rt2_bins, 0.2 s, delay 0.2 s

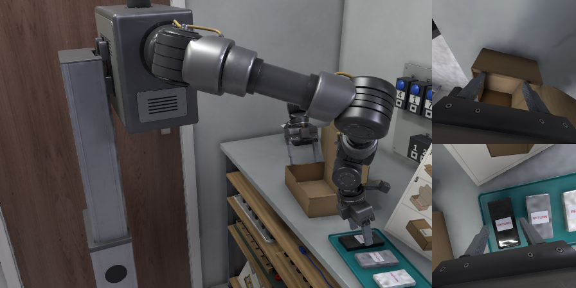R 534 -337 41, 29 -6 -96, -18 -98 0, 66. L 600 43 91, -10 -46 -88, 98 -22 0, 80. Base. Camera -162 -1043 707, 33 86 -39, 93 -37 -4

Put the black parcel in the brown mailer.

0 128 128 126 128 128 128 103 128 128 128 128 128 128 69 128 128 128
